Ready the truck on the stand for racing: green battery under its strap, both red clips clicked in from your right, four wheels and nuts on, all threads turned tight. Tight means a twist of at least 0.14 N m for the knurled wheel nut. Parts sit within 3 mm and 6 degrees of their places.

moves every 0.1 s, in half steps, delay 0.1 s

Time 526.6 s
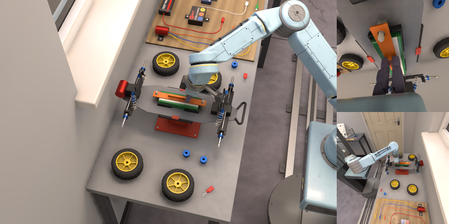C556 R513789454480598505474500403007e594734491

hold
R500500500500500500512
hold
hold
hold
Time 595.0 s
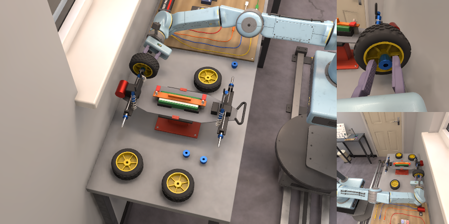C556 R474793504456500410418458540033e575779534

R504490498538498579500
R508490495541496588500
R510490495542492591500
R512496496540492590500
R510498495538494589500
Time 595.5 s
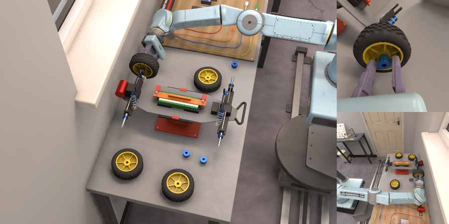C556 R475791503460500408469406513033e575779534

R512496496534494588500
R512502496534492588500
R512506496534494588500
R511504498533494590500
R511508498533494590500
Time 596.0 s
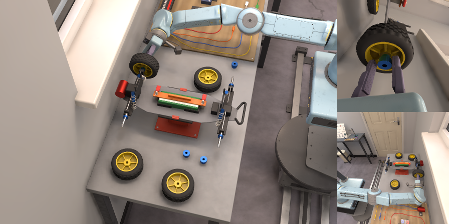C556 R479791502466500406549414482033e575779535

R508512495531496593500
R506510499529498592484
R501512498525500573500
R497508501515502540500
R497502501505502518500
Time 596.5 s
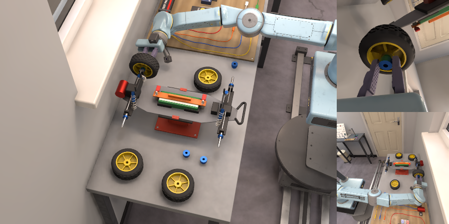C556 R480794501469500405592477469025e576781536

hold
R497500501
R497500501500502500490
hold
hold
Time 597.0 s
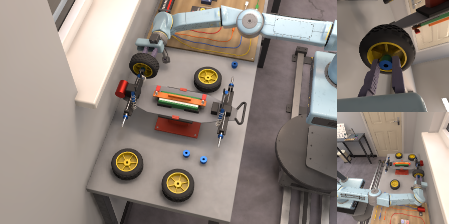C556 R480794501468500405593482469024e575782536

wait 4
R496500502
hold
hold
R494496501486502458500
R494492501473504419500
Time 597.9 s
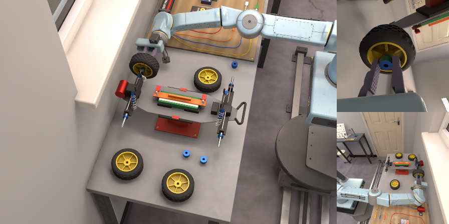C556 R480794501468500405591470470024e575782535

R493492503468504406500
R492492502467506407500
R491494504468506406500
R491496504467504407500
R488498504465504409500
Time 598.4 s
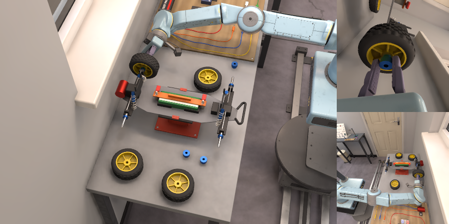C556 R478792501465500406540410485024e576779536

R488500504464506408500
R488502504463506410500
R490504505461506409500
R490506505459506408500
R491508506458506407500
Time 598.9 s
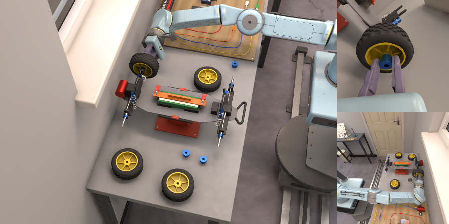C556 R476792502461501408458411517024e575779534

R492510505455506407500
R493512503457506411510
R493508503472506447508
R493502503495506492500
R499496502517502540500
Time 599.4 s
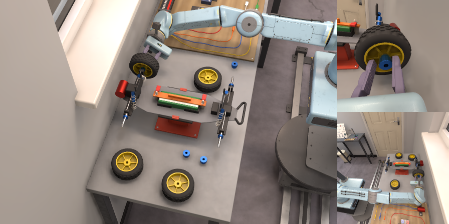C556 R474793503457500410416462540033e575779534

R504490498535498572500
R508490495541496588500
R510490495542494591500
R512494496540492590500
R512496496538492589500
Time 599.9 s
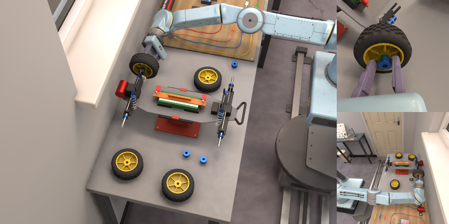C556 R475791503460500409464408516033e575777535

R510500495537494587500
R512500496535494591500
R512504496533494590500
R509506496534494588500
R509508496533494590500
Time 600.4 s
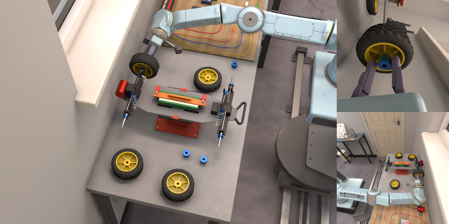C556 R479791501466500406545412484033e576778536

R509510496532496591500
R508512498531496593500
R504510500527498581484
R496510500516502549500
R494502501501504506500
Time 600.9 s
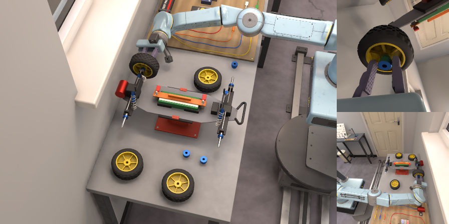C556 R480794501469500405592476470027e576781536

R494494501484504451500
R493490503472504418500
R492490502467504407500
R491492504468504406490
R488494504467504407500
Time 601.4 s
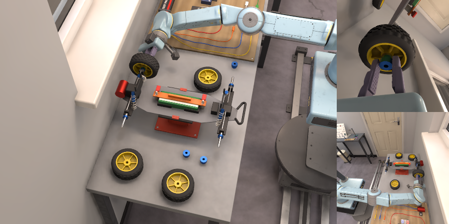C556 R479792501466500406563426478024e576780536

R488496504467506407500
R488498504465506406500
R487500506462508407500
R487502506460508406500
R488506507459506405500
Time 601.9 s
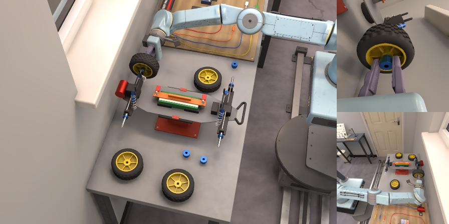C556 R476791502462500408483402507024e575778535

R490508505458506407500
R491510504456506405500
R492512505455506407500
R493510503465506428510
R495506504484506469508
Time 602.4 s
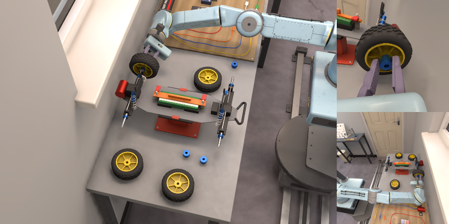C556 R474793503458501409419455537025e575779534

R495500504506504516500
R500494500526500557500
R505488496537496580500e502502508
R509490496541494588500
R508494498542494591500
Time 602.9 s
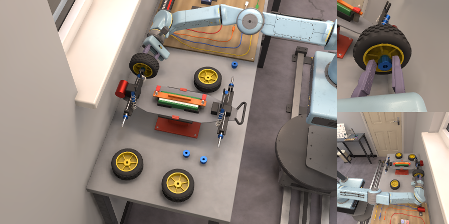C556 R474791503458500409442423527033e575778535

R510496495541494592500
R512496493538494593500
R512498496538492593500
R513502494536492592500
R513506494533494593500
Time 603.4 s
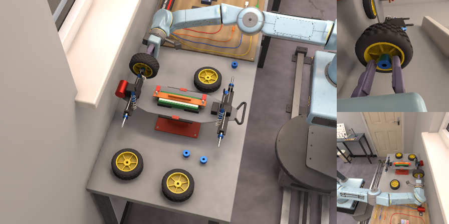C556 R477791502464500407522403491033e575779535

R511506498531494589484
R504508500524498563500
R498508499513502535500
R499502502505502515500
hold
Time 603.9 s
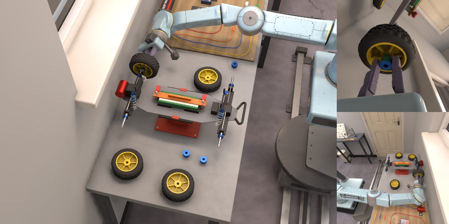C556 R479793501467500406571435475024e576780537

R499500502500500500500
R499500502500500500490
hold
R497500501499502494500
R494498501485502460500
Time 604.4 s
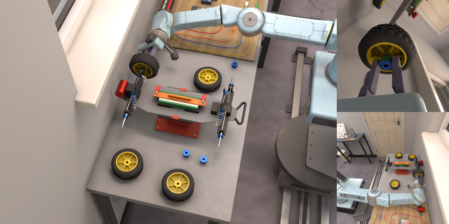C556 R479793501467500406572435475024e576781536

R492496502471504420500e497482493
R491496504464506401500
R489498502462506400500
R490500505463506405500
R490502505462506407500
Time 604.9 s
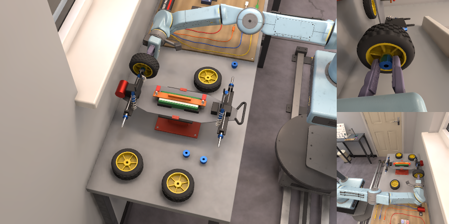C556 R477791502463500407504400498024e575778535

R491504504463506410500
R491506504460506410500
R493508503457504411500
R493510503454504409500
R495510504458504416510
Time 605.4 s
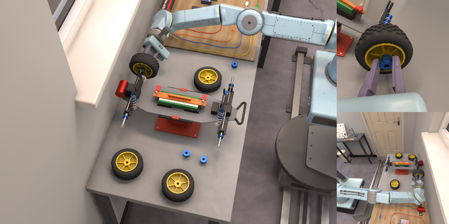C556 R475792503459501409430435531024e575777534

R495506504477504454508
R495502504497504498500
R499496502520502543500
R504490498535498575500
R508488495541494588500
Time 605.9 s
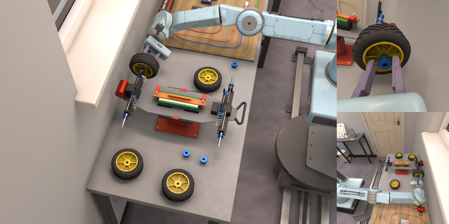C556 R474793503456500410427442535033e575778534

R509492494542494591500
R512494493541494592500
R513496494539492591500
R512500496536492589500
R512502496534494588500
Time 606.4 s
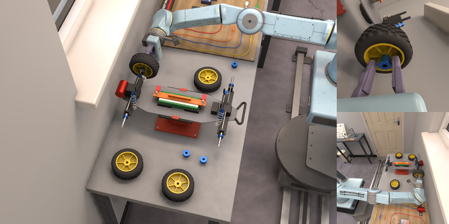C556 R477791502463500407497400501033e575777534

R512504496536494589500
R511504498533494590500
R507508497528496579484
R501508498518500550500
R497504501505502510484
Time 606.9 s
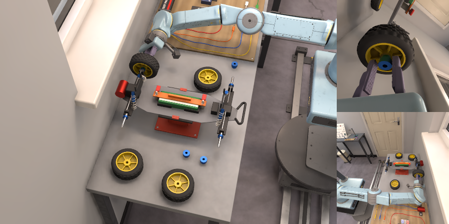C556 R479792501467500406567430477027e575779535

R494498501485504460500
R492496502471504422500
R491496504467504410500
R491498504465506409500
R490500505464506411500
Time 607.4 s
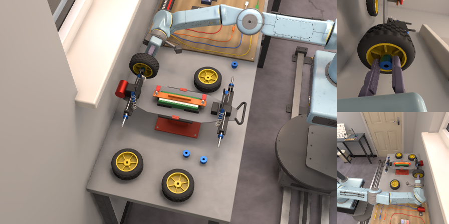C556 R478792501464500407523403491024e575778534

R490502505461506409500
R490504505462506411500
R490506505460506410500
R492508505458506409500
R493510503457506408500
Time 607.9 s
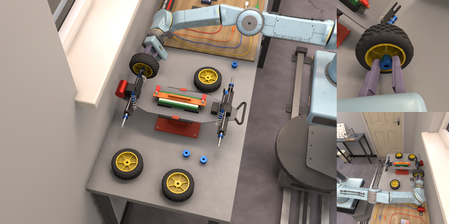C556 R475792502460501409443421524024e575777534

R495512504458506414510
R495508504475504451509
R495502504496504495500
R499496502517502540500
R504488498532498573500
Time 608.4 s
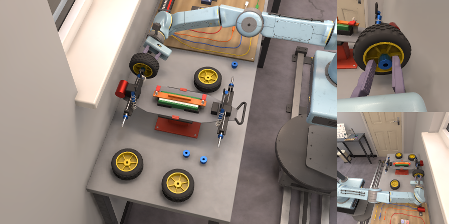C556 R474793503456500410422451538034e575777534

R508490495541494588500
R509492494542494591500
R510492495540494590500
R512496496537494590500
R513500494537492590500
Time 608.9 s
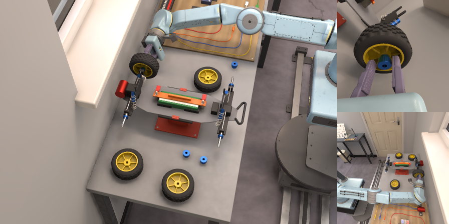C556 R476791502461500408479403509034e575777534

R512502496537492590500
R510502495535494591500
R512506496533494590500
R508508498528496579483
R502508501519500552500
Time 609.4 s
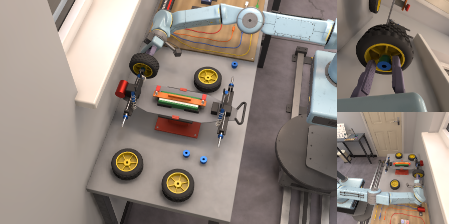C556 R479791501467500406558421480033e575778535

R497506501505502515484
R494498501487504465500
R492496502474504426500
R491496504468504409500
R490498505465506406500
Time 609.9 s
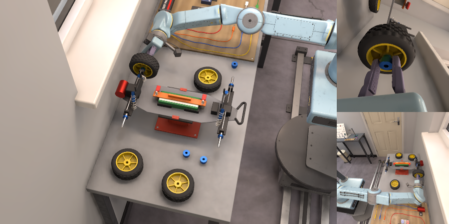C556 R478792501465500406541410485024e575778535

R490500505464506408500
R490502505463506410500
R490504505461506409500
R490506505461506409500
R492508505458504409500
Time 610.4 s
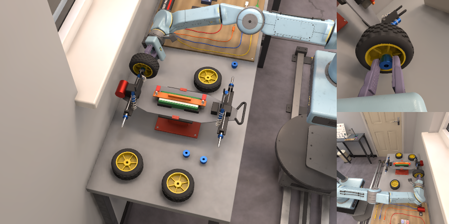C556 R475792502460501408459410517024e575777534

R493510503462504419500
R496508502474502448500
R500506500487502475500
R500504500e496492491
R500504500498500496500
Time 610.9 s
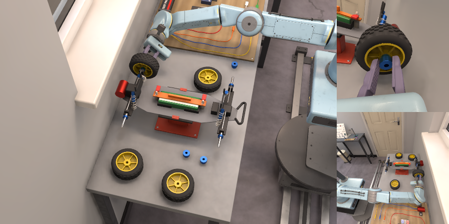C556 R474793503458501409424445535025e575777534

hold
hold
hold
R498502499498500499510
R497502498
